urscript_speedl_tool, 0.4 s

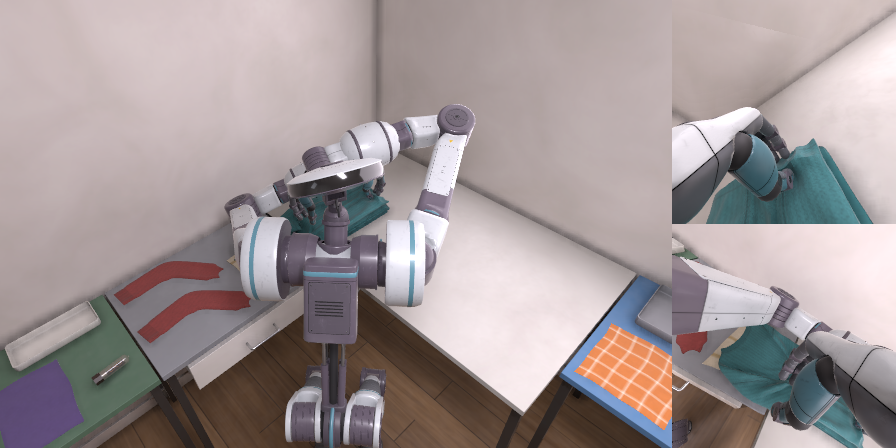R -156 1030 1199, 14 98 -15, -66 21 72, 40, tips 22 27 153, 30 88 155, 6 88 154. L 97 1228 1563, 2 100 3, -74 4 -67, 20, tips 23 -42 150, 30 -81 153, 6 -84 153. Base. Camera 1292, -3 66 75, 100 5 0

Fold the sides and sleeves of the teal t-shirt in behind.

speedl(in_tool([0.000, 0.000, 0.000, 0.00, 0.00, 0.00]), a=5) # right
rq_move(168) # right
set_thumb([0.000, 0.000, 0.000]) # right
set_index([0.000, 0.000, 0.000]) # right
set_middle([0.000, 0.000, 0.000]) # right
speedl(in_tool([-0.007, 0.005, -0.071, -0.03, 0.01, 0.00]), a=5) # left
rq_move(212) # left
set_thumb([-0.004, 0.022, 0.008]) # left
set_index([0.000, -0.007, 0.003]) # left
set_middle([0.000, 0.004, 0.002]) # left
set_base([0.000, 0.000, 0.000])
